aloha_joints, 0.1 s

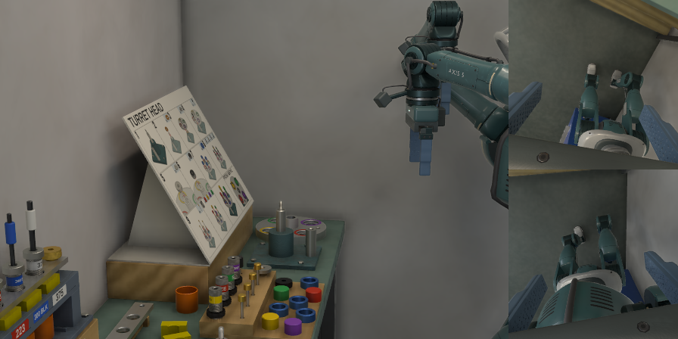R joints 127 25 -68 101 -46 115 -87, 274 -80 1368, 0 0 -100, 0 -100 0, 110. L joints 147 44 -115 105 132 -97 55, 364 196 1295, 0 0 -100, 0 -100 0, 110. Torso joints 482. Base. Camera 652 1837 1670, 3 -97 -23, -100 -3 -1
[2.563, 0.769, -2.003, 1.839, 2.300, -1.699, 0.963, 1.00, 2.212, 0.442, -1.186, 1.761, -0.796, 2.010, -1.521, 1.00, 0.482, 0.000, 0.000, 0.000]

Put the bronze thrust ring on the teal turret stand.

[2.558, 0.770, -2.006, 1.833, 2.297, -1.698, 0.956, 1.00, 2.209, 0.436, -1.190, 1.753, -0.801, 2.011, -1.525, 1.00, 0.482, 0.028, 0.011, 0.023]
